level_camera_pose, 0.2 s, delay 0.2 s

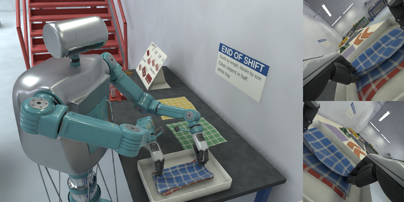R 49 793 766, 8 97 -23, 31 -24 -92, 0, tips 17 38 125, 21 50 125, 4 46 125. L 247 793 834, 8 97 -23, -32 24 92, 0, tips 15 -41 125, 22 -52 126, 3 -47 125. Base. Camera 834, 1 49 87, 100 -2 0
R512698442508597477531476408000t500500500i500500500m500500500 L562698458508597477468524592000t500500500i500500500m500500500 B500500500

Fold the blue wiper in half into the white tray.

R512698442508597477531476408007t498498500i500507500m500512501 L562698458508597477468524592007t500504499i500494499m501489500
